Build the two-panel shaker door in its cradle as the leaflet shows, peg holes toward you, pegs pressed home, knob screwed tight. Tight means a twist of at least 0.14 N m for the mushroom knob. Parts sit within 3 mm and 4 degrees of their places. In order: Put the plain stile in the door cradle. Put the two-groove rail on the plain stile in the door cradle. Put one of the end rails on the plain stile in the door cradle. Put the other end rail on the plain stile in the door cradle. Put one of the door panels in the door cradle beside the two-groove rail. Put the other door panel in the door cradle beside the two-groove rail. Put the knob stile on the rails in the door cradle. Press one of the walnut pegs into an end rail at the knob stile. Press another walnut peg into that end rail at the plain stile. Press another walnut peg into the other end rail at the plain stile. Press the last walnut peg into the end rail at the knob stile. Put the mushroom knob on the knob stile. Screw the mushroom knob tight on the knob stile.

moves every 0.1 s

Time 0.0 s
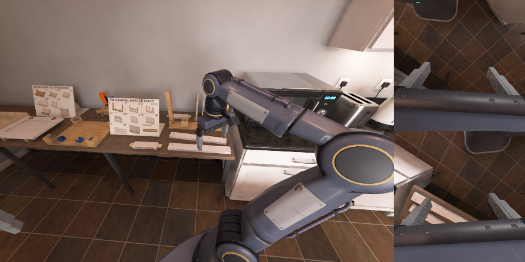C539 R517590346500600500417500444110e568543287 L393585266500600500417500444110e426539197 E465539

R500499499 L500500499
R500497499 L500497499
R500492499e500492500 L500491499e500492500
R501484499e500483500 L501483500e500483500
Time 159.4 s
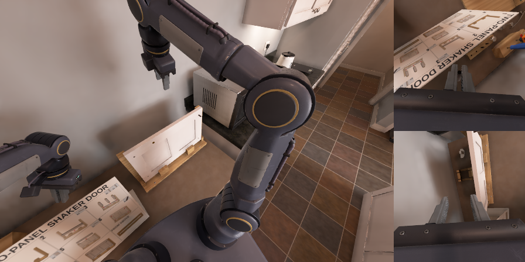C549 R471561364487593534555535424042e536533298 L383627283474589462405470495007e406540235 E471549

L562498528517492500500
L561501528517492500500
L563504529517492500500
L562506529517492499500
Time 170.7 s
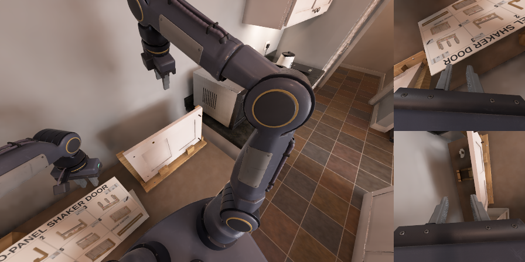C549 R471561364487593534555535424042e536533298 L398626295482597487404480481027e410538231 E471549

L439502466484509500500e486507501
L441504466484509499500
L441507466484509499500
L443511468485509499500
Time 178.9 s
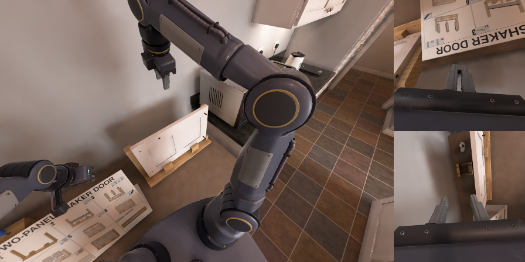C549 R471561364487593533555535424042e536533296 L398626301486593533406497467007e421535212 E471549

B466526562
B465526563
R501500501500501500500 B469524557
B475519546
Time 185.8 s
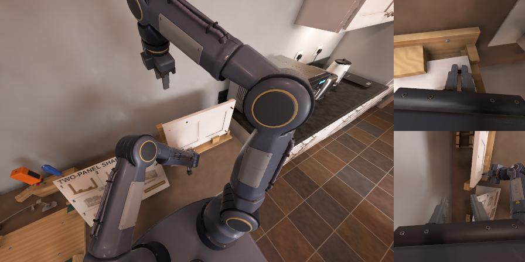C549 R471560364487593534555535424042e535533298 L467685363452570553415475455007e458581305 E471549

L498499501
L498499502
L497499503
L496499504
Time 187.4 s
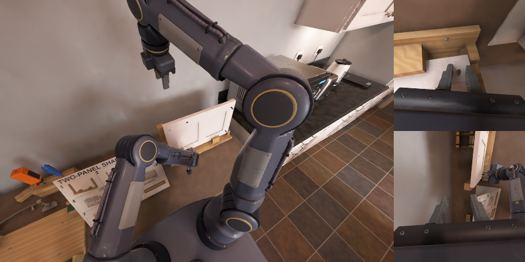C549 R471560364487593534555535424042e535533298 L467685364451570553415475454024e458581304 E471549

hold
hold
R502500499 L501499497
R515501500 L505496491
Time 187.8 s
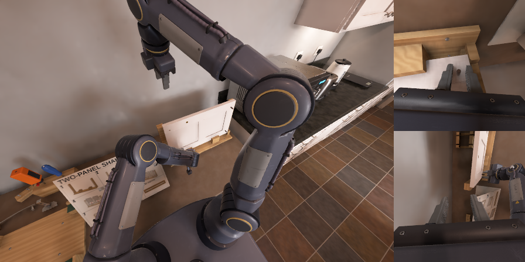C549 R471560364487593534555535424042e536533298 L467685363451569553415475454024e458581304 E471549

R531503502 L511491484
R550504504 L516486475
R561506506 L517481468500500499503
R567506508 L507471462502497496500
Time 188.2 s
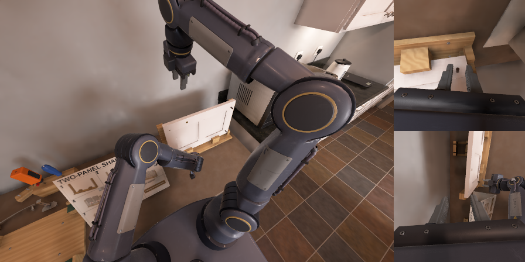C549 R489562366487593534555535424042e549533294 L472680354452570553414475454024e461575301 E471549

R567506508 L494461461504494492500
R565505508 L478458467507491487500
R564504508 L468459475508489484500e453457470
R563504508 L460459481509487481500
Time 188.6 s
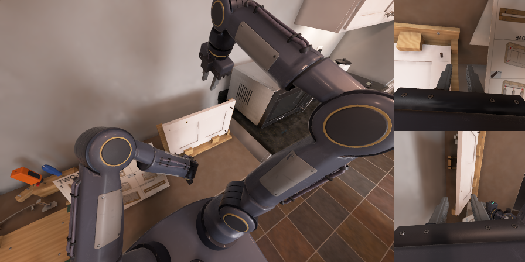C549 R517565370487593534555535424042e563536287 L466664341458573554417494444027e449557291 E471549

R555503507 L458461486508486481500
R543502505 L454463489508485481500
R529500504 L453466492507486481500
R514499501 L452468494506486481500
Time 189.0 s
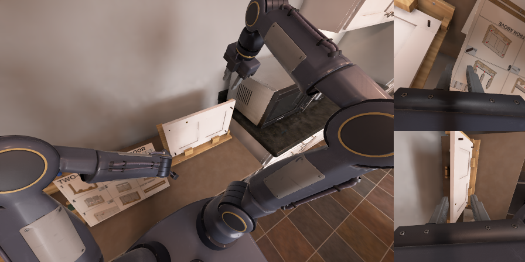C549 R535566373487593534555535424042e567537283 L448649337467577555432521430027e427545272 E471549

L451469495506486481500
R500499498 L451471496505485481500
L449472497505485481500
L449474498504486481500
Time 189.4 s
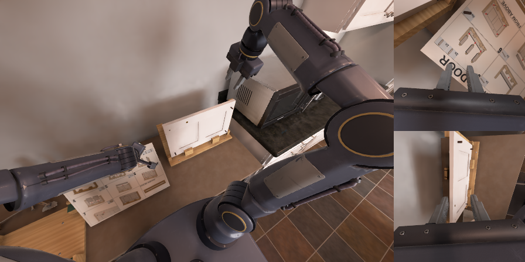C549 R537566373487593534555535424042e568537283 L428637336478581555457543420027e414539250 E471549

L448476499503486481500
L447477499503485481500
L448480498502485481500
L447482498502485481500
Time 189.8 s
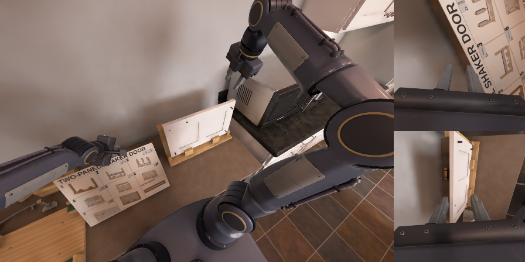C549 R537566373487593534555535424042e568537283 L406628336489583555487553416027e408539237 E471549

L445484498501484481500
L445488497500484481500
L445491496500485481500e475515496
L444495495499485481500
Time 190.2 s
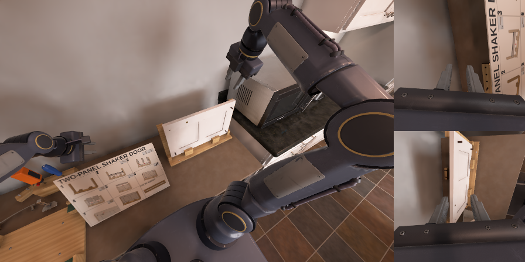C549 R537566373487593534555535424042e568537283 L386623336498584553517553417027e400544234 E471549

L443500493498484480500
L446508492498485481500
L448515490497485482500
L450524488496484482500
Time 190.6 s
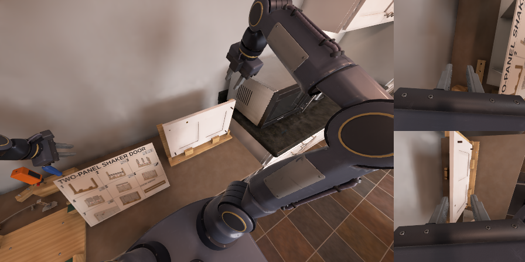C549 R537566373487593534555535424042e568537283 L361625333511585551551539424027e388553236 E471549

L455531486496484482500
L463539485496485482500e471536508
L470546484495485482500e472538507
L478550486494486484500e477537508
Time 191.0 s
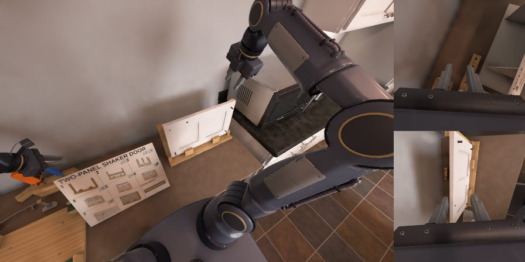C549 R537566373487593534555535424042e568537283 L345641328523584549574518436027e377567240 E471549

L483554486494487486500
L488559487496491489500
L491561488498494493500
L495555492
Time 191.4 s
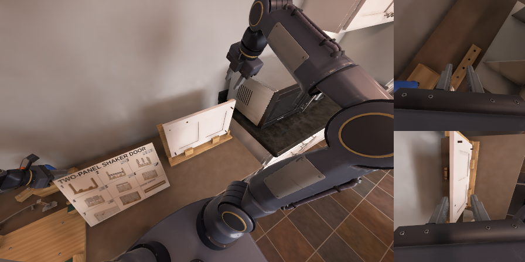C549 R537566373487593534555535424042e568537283 L339664323530583548584501446027e369582243 E471549

L497551494
L499540497
L500532498
L500518499
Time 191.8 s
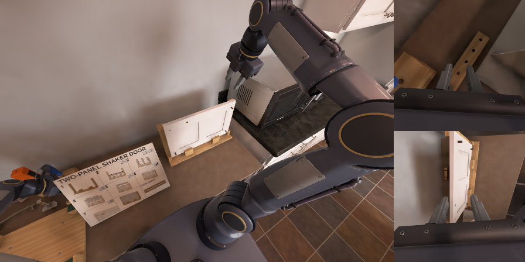C549 R537566373487593534555535424042e568537283 L338682322530583548584500446027e366593245 E471549

hold
hold
hold
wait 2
R502500500 L502498500
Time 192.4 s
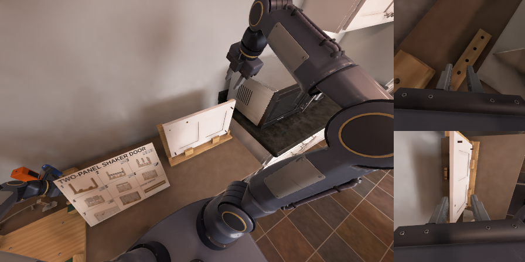C549 R537566373487593534555535424042e568537283 L337684322530583548584500447027e366594245 E471549

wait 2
L501499499
hold
L501500499
L501507499
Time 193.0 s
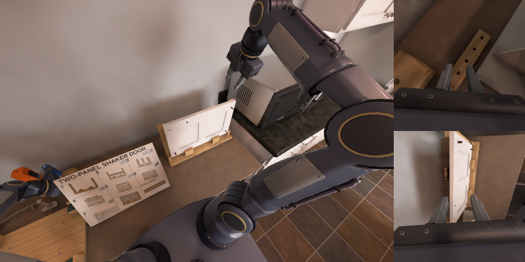C549 R537566373487593534555535424042e568537283 L338684322530583548584500446027e366594245 E471549

L501514499
L501518499
L501519500e496518502
L500516500
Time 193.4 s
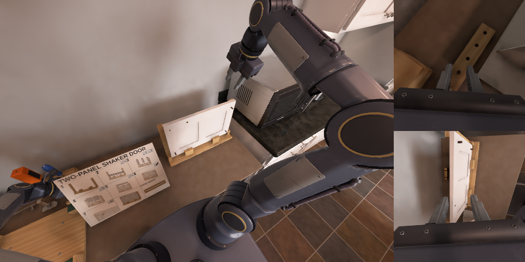C549 R537566373487593534555535424042e568537283 L338692322530583548584500446027e365599245 E471549

L501513500
L501506499
L501502499
hold
L501499500500500500473
hold
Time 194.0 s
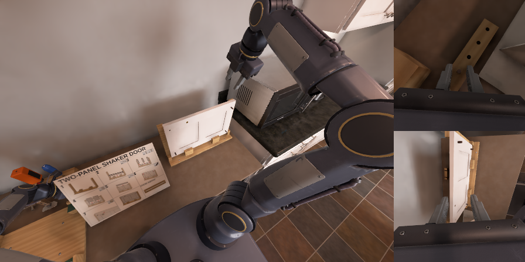C549 R537566373487593534555535424042e568537283 L338695322530583548584500447027e364602246 E471549

hold
hold
hold
hold
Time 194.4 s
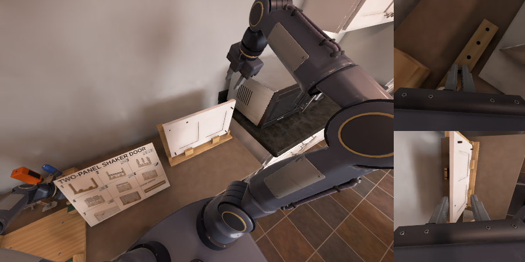C549 R537566373487593534555535424042e568537283 L338695322530583548584500447007e364602246 E471549

hold
hold
L500488499
L500476499
L500463499
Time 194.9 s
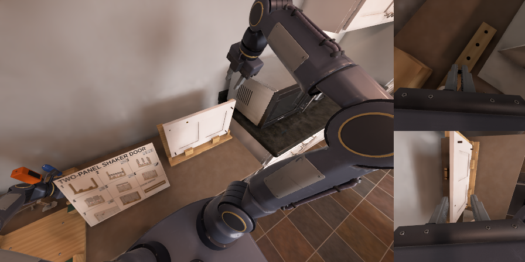C549 R537566373487593534555535424042e568537283 L338692322530583548585500447007e365599245 E471549

L500455500
L498445500
L496438499
L495433499
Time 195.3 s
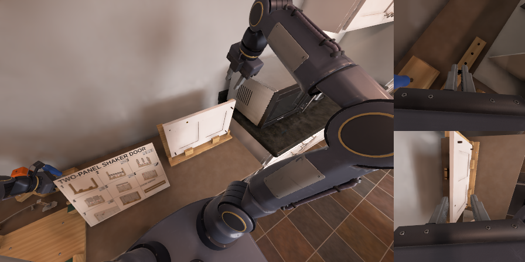C549 R537566373487593534555535424042e568537283 L337673322530583548585500447007e368585243 E471549

L497435499e511472496
L509438502e513470493
L523442505502501501500
L540454509506505504500
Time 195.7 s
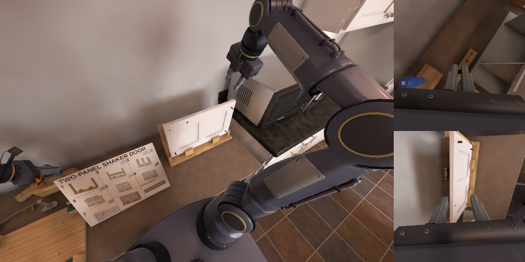C549 R537567373488593534555535424042e568537283 L340644322529582548584501446007e374571240 E471549

L550465511511508506500
L556474512515511509500
L557479512517512511500
L557483513517511512500
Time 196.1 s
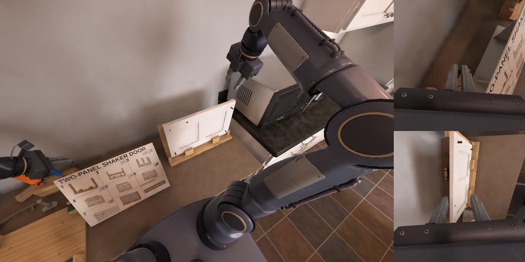C549 R537567373487593534555535424042e568537283 L361632328527576560575522437007e383558231 E471549

L557485513517511512500e514486479
L558487513517511513500e510491481
L559488513517510514500e507495484
R501499499 L558490513516509514500
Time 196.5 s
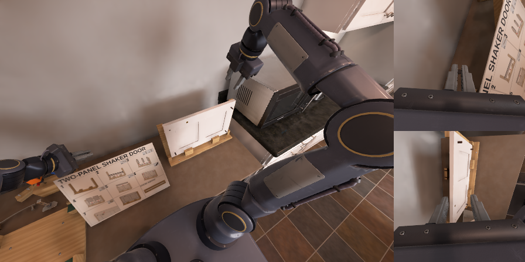C549 R537566373487593534555535424042e568537283 L385627333524564573559550436007e388553223 E471549

L559492513516509515500
L558493513516508515500
L559493513517507516500
L559494513517507517500
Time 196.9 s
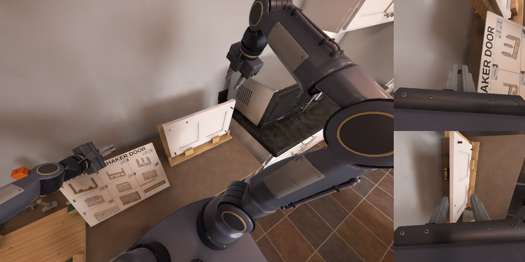C549 R537566374487593534555535424042e568537283 L409624339520551583538574445007e386555222 E471549

L558496514516506518500
L559497514515505518500
L558498514515504518500
L559499515515503518500
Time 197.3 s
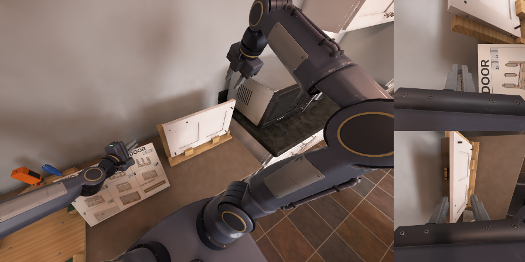C549 R537566374488593534555535424042e568537283 L430623344516538591516590459007e383559239 E471549

L557501515515502518500
L557503515514501519500
L556505515513501519500
L554507515511500515500
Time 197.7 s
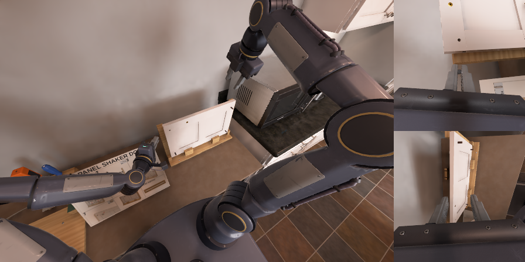C549 R537566373487593534555535424042e568537283 L457625351511521597486597481007e392566271 E471549

L547508514508500510500
L536507512504500505500
L524506511
L511503506
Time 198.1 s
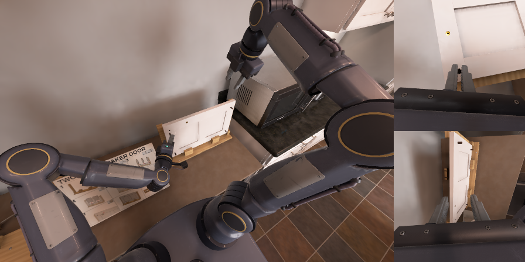C549 R537566373487593534555535424042e567537283 L472628356509515598477597488007e405572289 E471549

L503501502500500500500
L500499499
hold
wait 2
L499499498
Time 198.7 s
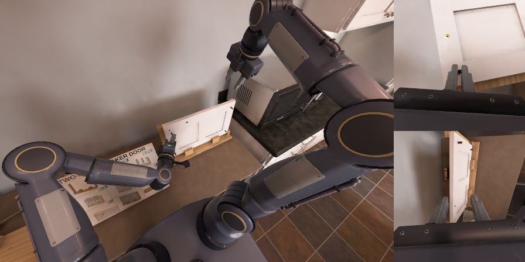C549 R537566373487593534555535424042e567537283 L473628357509515598477597488007e406573290 E471549

L498499498
hold
hold
hold
L498500502
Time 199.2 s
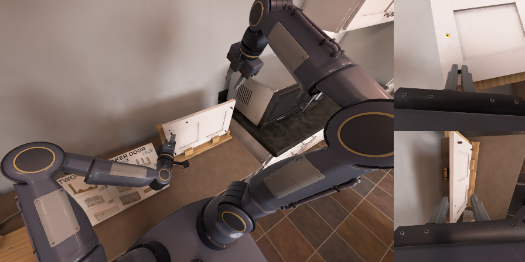C549 R537566373487593534555535424042e567537283 L473628357509515598477597488007e405573290 E471549

L496500505
L495500507
L495499506
L497499503
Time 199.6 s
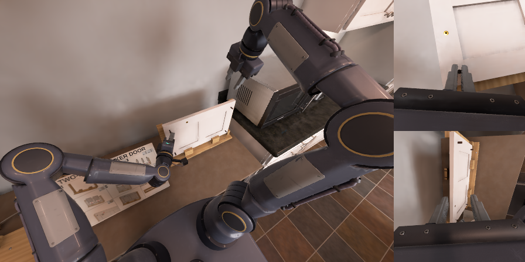C549 R537566373487593534555535424042e567537283 L471629360509515598477597488007e404573289 E471549

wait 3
L500499499
L499499501
L499499502
L498499503
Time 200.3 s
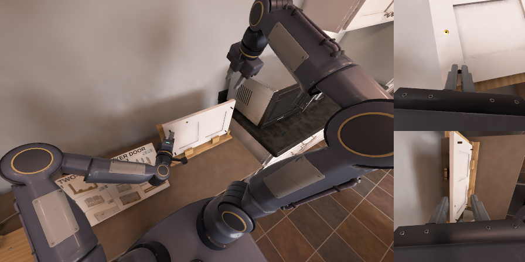C549 R537566373487593534555535424042e567537283 L471629361509515598477597488007e404573289 E471549

L498500503
L497500504
L496499504
L496499504
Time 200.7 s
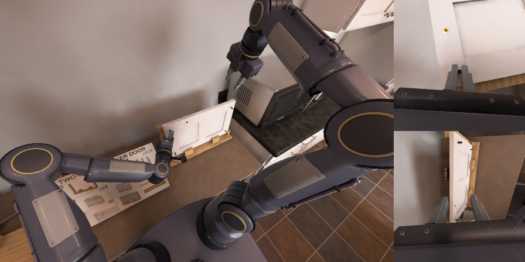C549 R537566373487593534555535424042e567537283 L470629363509515598477597488007e404573289 E471549

L497499504
L498499503
L498499501
hold
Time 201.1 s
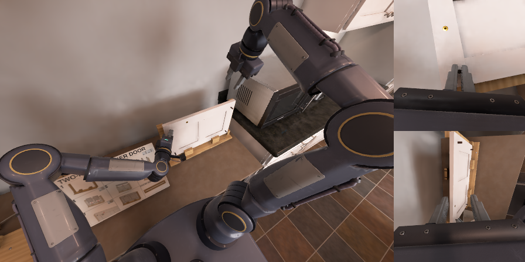C549 R537566373487593534555535424042e567537283 L469629365509515598477597488007e403574289 E471549

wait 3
L499499500
L498499501
L498499502
L497499504
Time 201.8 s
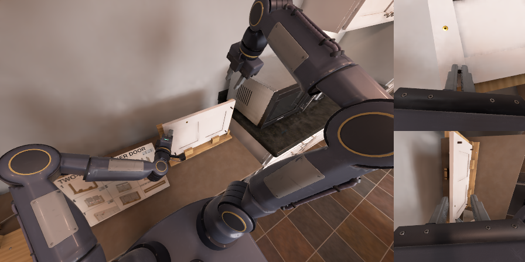C549 R537566373487593534555535424042e567537283 L469629365510515598477597487007e403574289 E471549

hold
L496499505501499501500
L495499506
L495499507
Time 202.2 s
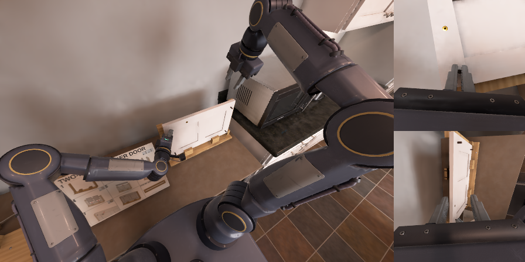C549 R537566374487593534555535424042e567537284 L469629366510515598476596488007e403574289 E471549

L494499508
L495499508
hold
hold
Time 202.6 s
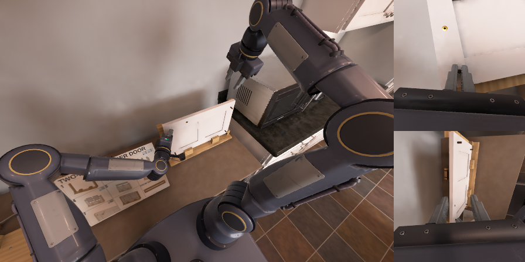C549 R537566374487593534555535424042e567537284 L468629366510515598476596488007e402574289 E471549

L497499503501498500517
L499499499
L499499498
L499499498500500500500
